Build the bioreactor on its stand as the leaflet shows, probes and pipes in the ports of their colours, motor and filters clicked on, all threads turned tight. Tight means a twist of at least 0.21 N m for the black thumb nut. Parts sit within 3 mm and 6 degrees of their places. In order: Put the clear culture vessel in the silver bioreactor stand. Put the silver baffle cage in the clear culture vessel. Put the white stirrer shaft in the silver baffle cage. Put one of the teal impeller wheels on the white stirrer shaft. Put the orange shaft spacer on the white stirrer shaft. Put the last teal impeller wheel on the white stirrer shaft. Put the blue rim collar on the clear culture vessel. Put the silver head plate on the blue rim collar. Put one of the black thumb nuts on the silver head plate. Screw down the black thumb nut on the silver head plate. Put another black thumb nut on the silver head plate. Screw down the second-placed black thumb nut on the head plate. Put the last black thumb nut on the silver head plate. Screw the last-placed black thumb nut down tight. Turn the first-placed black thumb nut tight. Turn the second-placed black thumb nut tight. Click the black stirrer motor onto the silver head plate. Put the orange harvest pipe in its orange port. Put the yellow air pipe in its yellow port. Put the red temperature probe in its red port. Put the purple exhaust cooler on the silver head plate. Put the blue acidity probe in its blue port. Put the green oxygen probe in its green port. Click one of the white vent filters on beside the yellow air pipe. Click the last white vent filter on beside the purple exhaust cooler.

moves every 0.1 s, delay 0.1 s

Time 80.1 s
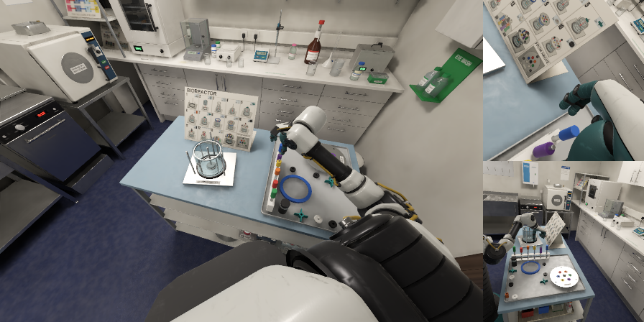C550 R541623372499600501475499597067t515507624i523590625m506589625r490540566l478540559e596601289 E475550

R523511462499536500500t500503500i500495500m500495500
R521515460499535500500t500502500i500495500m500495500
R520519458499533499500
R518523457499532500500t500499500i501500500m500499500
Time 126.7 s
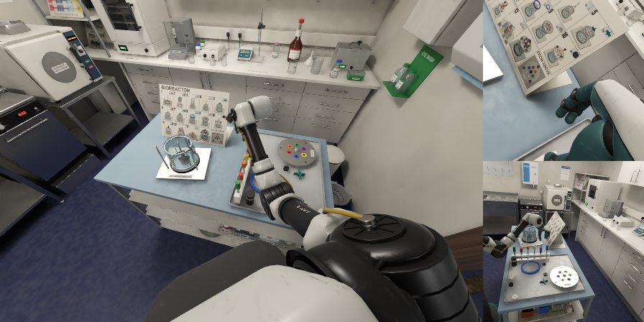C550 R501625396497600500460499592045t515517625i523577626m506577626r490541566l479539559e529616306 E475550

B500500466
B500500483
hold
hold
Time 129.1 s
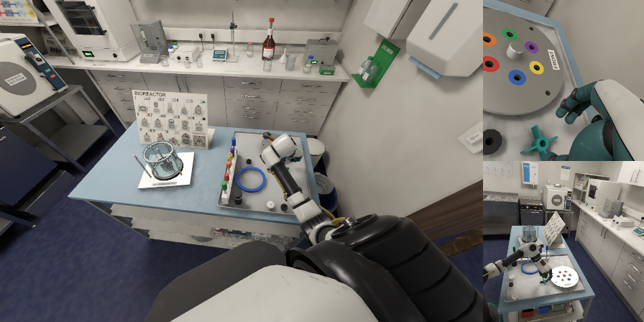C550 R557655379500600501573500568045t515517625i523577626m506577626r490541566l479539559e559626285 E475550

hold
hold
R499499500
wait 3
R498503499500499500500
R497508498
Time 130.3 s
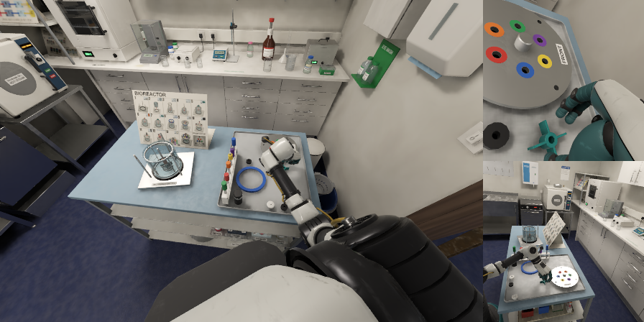C550 R556661379500600499571501570045t515517625i523577626m506577626r490541566l479539559e558627284 E475550

R500509499
R499508499
R499506499
R499504499
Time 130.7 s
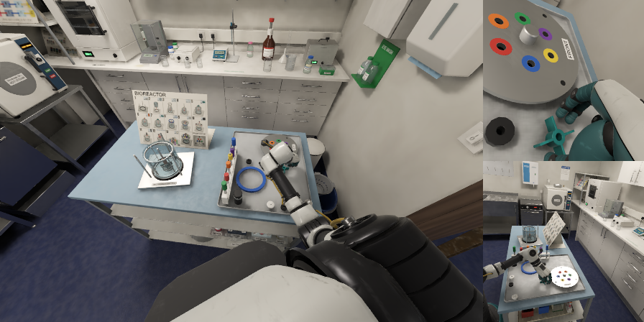C550 R556665379500600500571500571045t515517625i523577626m506577626r490541566l479539559e557628283 E475550

hold
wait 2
Rt500507500i500493500m500494500
hold
Rt500506500i500493500m500494500
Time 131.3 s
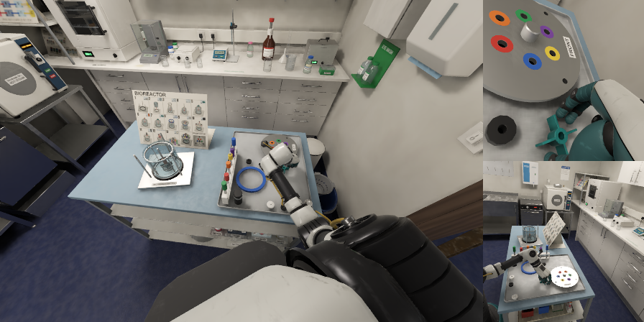C550 R556667379500600500571500571042t515518625i523575626m506575626r490541566l479539559e557628282 E475550

Rt500505500i500492500m500494500
Rt500504500i500492500m500494500
Rt500505500i500492500m500494500
Rt500505499i500492499m500494499
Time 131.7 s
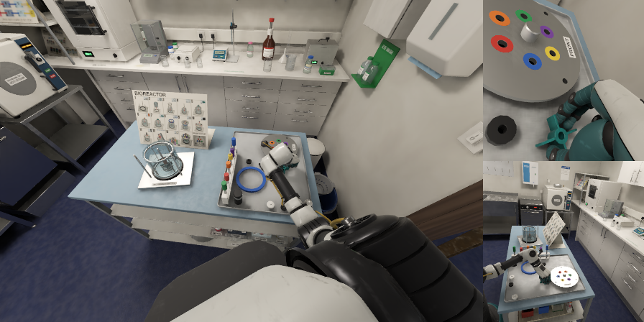C550 R556667379500600500571500571025t515526625i523565626m506567626r490541566l479539559e557628282 E475550

Rt500500499i500492499m500494499
Rt500504499i500497499m500498499
Rt501510498i500497499m500498499r500500498l500500499
Rt502516496i499497498m500497498r500500497l500500497
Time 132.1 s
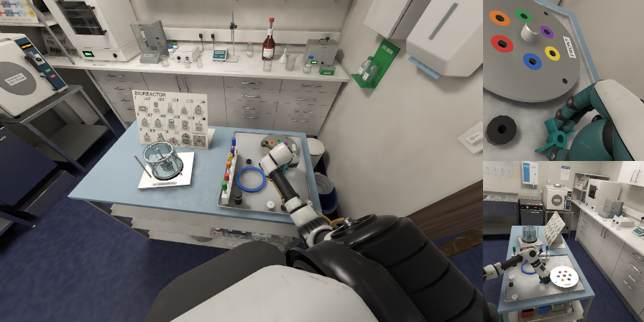C550 R556667379500600500571500571020t515525624i524558626m506562625r490541566l479539559e557628282 E475550

Ri499495498l501500497
Rt501513497i499493498m499494498r500500497
Rt501511498r500500497l501501498
Rm499493498l500500498
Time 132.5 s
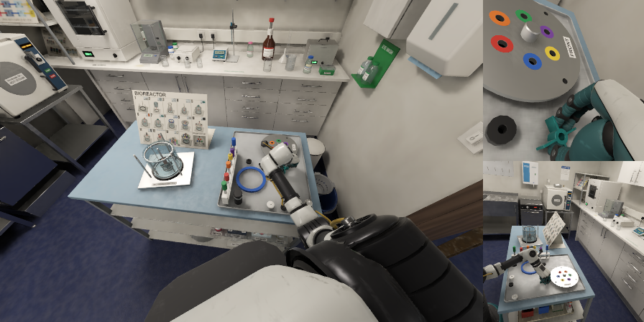C550 R556667379500600500571500571018t515529624i524560626m507564625r491541563l479539556e557628282 E475550

Rt501512497r499500497l500500498
Rm500495498l500500498
R500497499i499494498r500501497l500501498
R499488499
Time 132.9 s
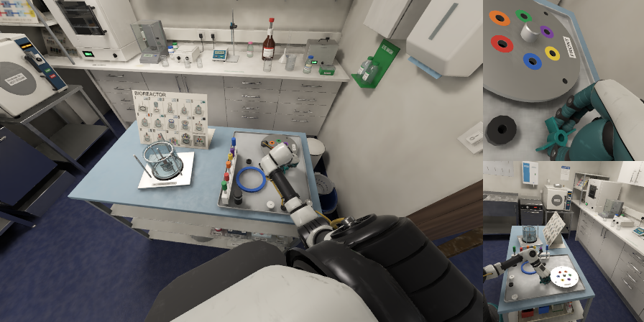C550 R556667379500600500571500571018t515528624i524559626m506563625r490540560l479539554e557628282 E475550

R498476500
R494464506500498499500t502513497r500501498l500501499
R489456514500496499500
R482452522500494500500
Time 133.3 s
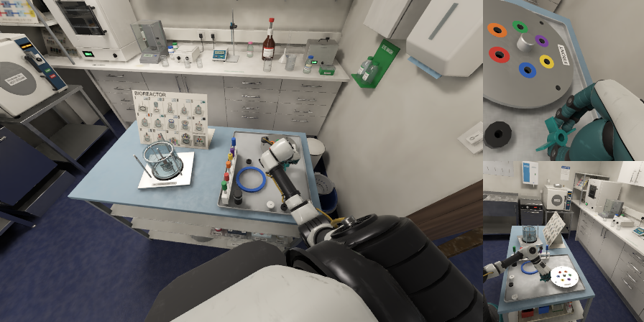C550 R555659380500600500570500571018t515528624i524559626m507563625r490542557l479540552e557627285 E475550

R477451528500492500500m499494498r499501499l500501499
R475454530499491500500
R476456530500491500500
R478461526500492500500
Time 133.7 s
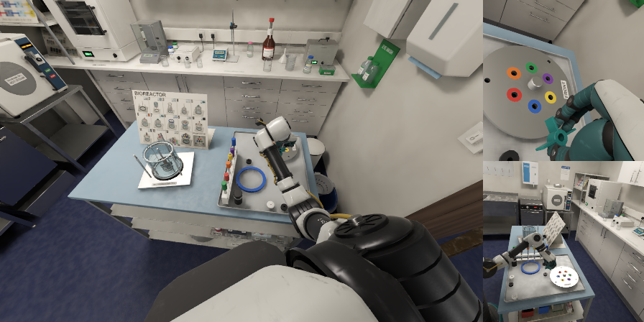C550 R547640390500600500563500578018t515528625i524559626m507563626r490543556l478542551e549622298 E475550

R481466522500493500500
R484471518500494500500
R487475515501495500500
R490480511501496500500
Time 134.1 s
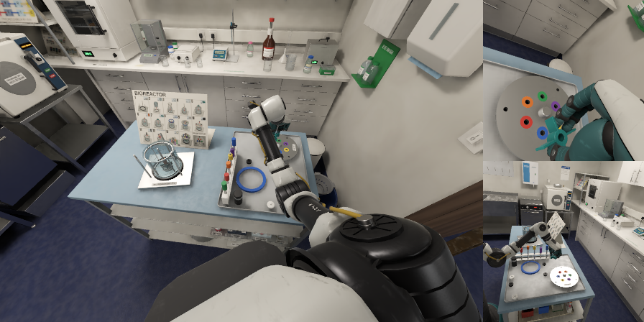C550 R540626400500600499554501584018t515528625i524559626m507563626r490543556l478542551e540614309 E475550

R492485508501497500500
R495491504
hold
hold
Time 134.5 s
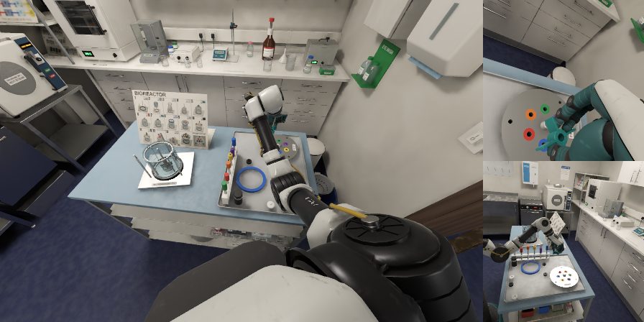C550 R537621404500600500551500586018t515528625i524559626m507563626r490543556l478542551e537610313 E475550

hold
hold
hold
R500498498
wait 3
B500500503
B500500510
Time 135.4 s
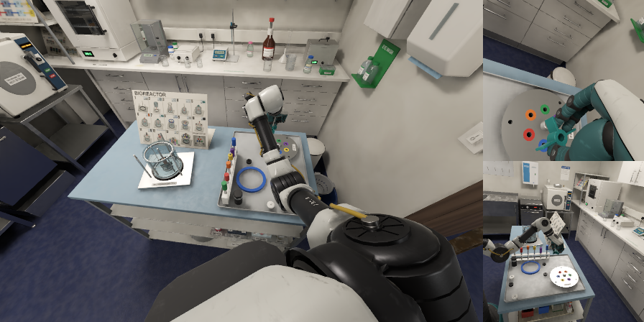C550 R537621404500600500551500586018t515528625i524559626m507563626r490543556l478542551e537610313 E475550

B500500521
B500500533
B500500544
B500500553
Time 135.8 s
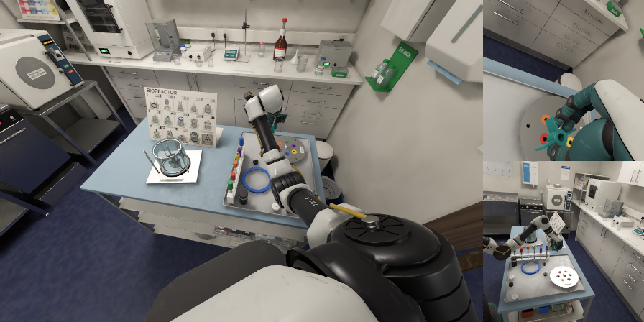C550 R537621404500600500551500586018t515528625i524559626m507563626r490543556l478542551e538610312 E475550

B500500561
B500500569
B500500574
B500500577
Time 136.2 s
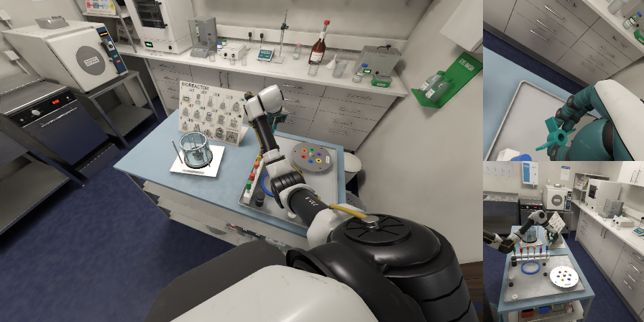C550 R537621404500600500551500586018t515528625i524559626m507563626r490543556l478542551e539610312 E475550

B500500579
B500500580
B500500577
B500500573
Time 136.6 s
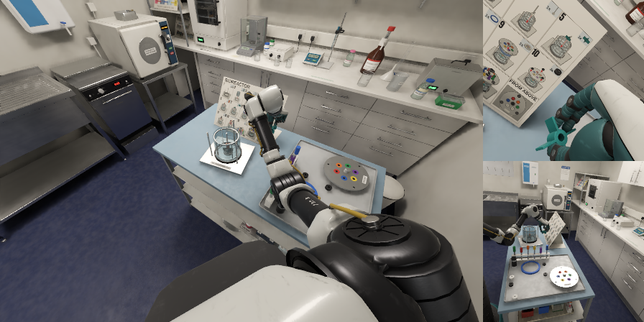C550 R537621404500600500551500586018t515528625i524559626m507563626r490543556l478542551e539610312 E475550

B500500569
B500500562
B500500553
B500500545
